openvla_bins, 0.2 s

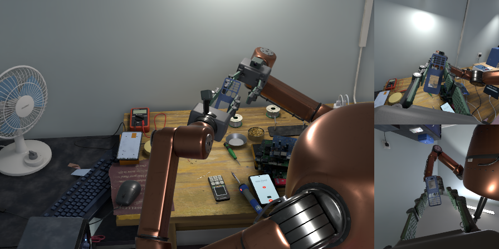R 149 -92 1672, -36 43 -82, 90 40 -19, 62. L 105 -72 1590, 33 -43 84, 92 36 -18, 46. Camera 1230, -2 -82 -57

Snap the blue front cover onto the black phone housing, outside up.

153 114 136 128 128 128 115 128 146 148 106 119 118 62
